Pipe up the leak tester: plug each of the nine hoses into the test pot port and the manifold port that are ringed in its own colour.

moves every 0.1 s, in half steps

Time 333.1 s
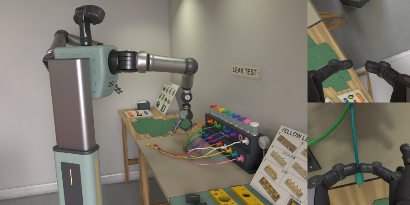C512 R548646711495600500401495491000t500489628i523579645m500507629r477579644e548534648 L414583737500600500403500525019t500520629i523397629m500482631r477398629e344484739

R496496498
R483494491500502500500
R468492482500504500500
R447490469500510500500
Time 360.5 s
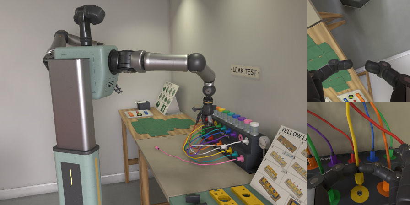C512 R576628674495599516472483594000t500489628i523578645m500507630r477578645e551527601 L414583737500600500403500525019t500520629i523397629m500482631r477398629e344484739

hold
hold
hold
R498496501
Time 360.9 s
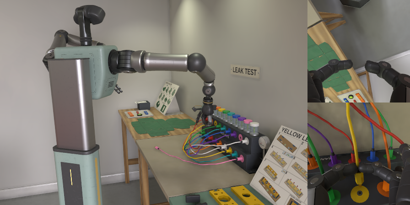C512 R576628675495599516471483594000t500489628i523578645m500507630r477578645e551527601 L414583737500600500403500525019t500520629i523397629m500482631r477398629e344484739

hold
hold
R497496499
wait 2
R506496499
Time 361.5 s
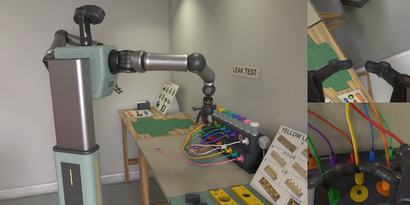C512 R576628675495599516471483594000t500489628i523578645m500507630r477578645e551527601 L414583737500600500403500525019t500520629i523397629m500482631r477398629e344484739

R514496501
R516496500
R513496499
R510498501
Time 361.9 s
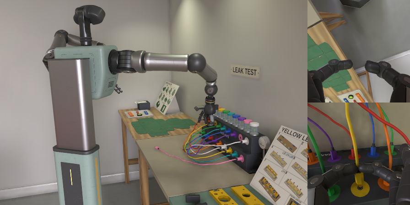C512 R580627675495599516471483594000t500489628i523578645m500507630r477578645e551527602 L414583737500600500403500525019t500520629i523397629m500482631r477398629e344484739

R506502503
R504500502
R505496504
R507494508501502502500
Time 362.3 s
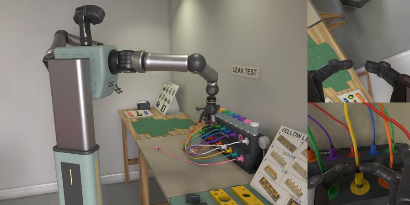C512 R582628676495599516471483594000t500489628i523578645m500507630r477578645e551528604 L414583737500600500403500525019t500520629i523397629m500482631r477398629e344484739

R511494510
R517492509
R519492509500500500500
R524492509e504496523
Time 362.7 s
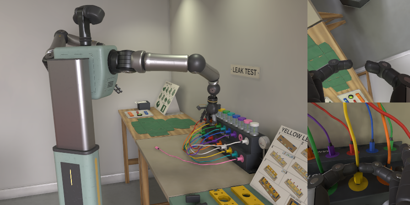C512 R583627677493599516472483595001t500489628i523578645m500507630r477578645e552528607 L413583737500600500403500525019t500520629i523397629m500482631r477398629e344484739

R529492510
R535494512
R534494515t500514491i500499500m500479485
R535492519
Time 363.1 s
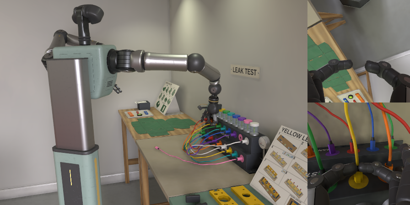C512 R584627677493599515472483595001t500488629i523578645m500507631r477578645e552528610 L413583737500600500403500525019t500520629i523397629m500482631r477398629e345484739

R537490520
R539488519
R538488517
R526492513t500516489m500479483
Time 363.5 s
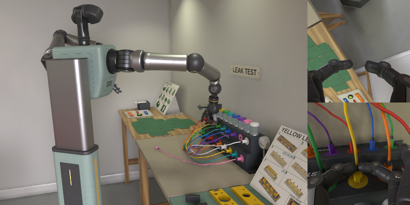C512 R584627677493599515473484595000t500488630i523577645m500506631r477578645e552528610 L412583737500600500403500525019t500520629i523397629m500482631r477398629e345484739

R511496507
R500498504
R494500501
R494500501
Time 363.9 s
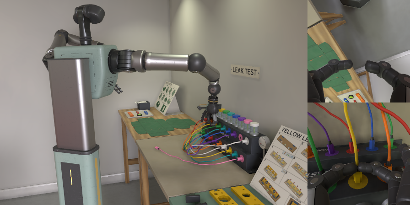C512 R584627677494598517473482595000t500488629i523577645m500506631r477578645e552527607 L414583737500600500403500525019t500520629i523397629m500482631r477398629e345484740

R494498501
hold
hold
R497498499t500515490m500480484
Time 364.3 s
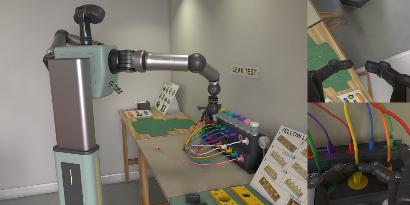C512 R584627677494598517473482595000t500488629i523577645m500506631r477578645e552527606 L414583737500600500403500525019t500520629i523397629m500482631r477398629e344484740

R497496499500500500500t500510493i500507497m500486489r500506497
Rt500500497i500517491m500500496r500514492
R497492499t500493499m500510499r500522486
R495480499t500492500i500515490m500512500r500518488
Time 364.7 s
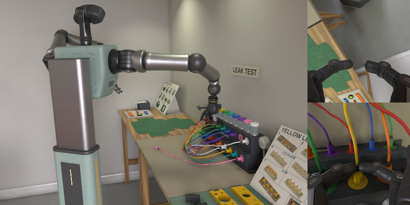C512 R584627677494598517473482595004t500486628i523591639m500508629r477590639e552527606 L414583737500600500403500525019t500520629i523397629m500482631r477398629e344484739

R490464499t500492501i500509493m500511502r500513490
R473448497499494498500t500496501i500507494m500505501r500506495
R452442493499486498500t500499500i500506495
R433460493499470498500
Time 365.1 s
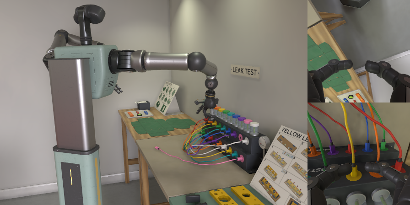C512 R578617677494599516468483593020t500480629i523600631m500518630r477602629e551525601 L414583737500600500403500525019t500520629i523397629m500482631r477398629e344484739

R420482494497454499500
R412494496496446500500
R415498497497446499500
R415502494497446499500
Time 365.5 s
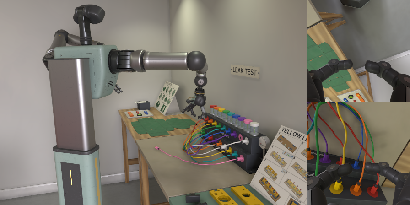C512 R560615676491599511435485575020t500480629i523603629m500518630r477603629e550524599 L414583737500600500403500525019t500520629i523397629m500482631r477398629e344484739

R417508493497446499500
R418514495498446497500
R420520494498446497500
R421526496499446498500
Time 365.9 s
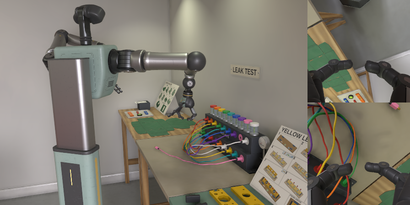C512 R543618674490599505410489542020t500480629i523603629m500518630r477603629e551525601 L414583737500600500403500525019t500520629i523397629m500482631r477398629e344484739

R424532496499446498500
R425536495499446498500
R425540495501446497500
R430542495501448497500e507514547
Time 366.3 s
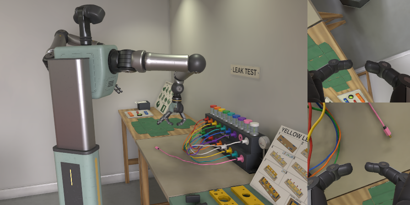C512 R526627674491600500400491501020t500480629i523603629m500518630r477603629e552529608 L414583737500600500403500525019t500520629i523397629m500482631r477398629e345484739

R429544493500446496500
R431544497502446496500
R431546494501448497500
R435546492501458497500
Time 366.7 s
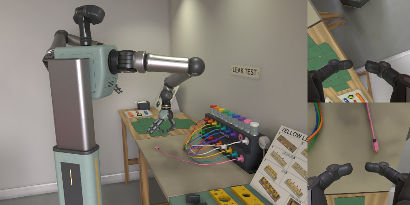C512 R512637673495600497408494462020t500480629i523603629m500518630r477603629e552534620 L414583737500600500403500525019t500520629i523397629m500482631r477398629e344484739

R434546495502468499500
R449536496502484499500
R464524498e496516533
R482510497500500500500
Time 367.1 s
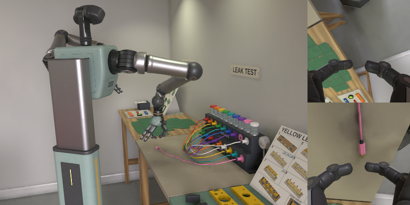C512 R500646672496600497415495448020t500480629i523603629m500518630r477603629e551540629 L414583737500600500403500525019t500520629i523397629m500482631r477398629e344484739

R495500499
hold
hold
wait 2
R499500498
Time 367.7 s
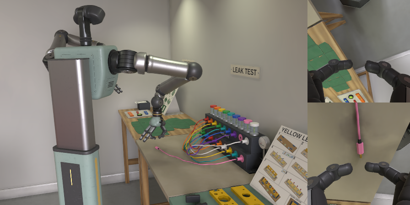C512 R500646672496600497415495448020t500480629i523603629m500518630r477603629e551540630 L414583737500600500403500525019t500520629i523397629m500482631r477398629e344484739

hold
hold
hold
R500508493
R502518487
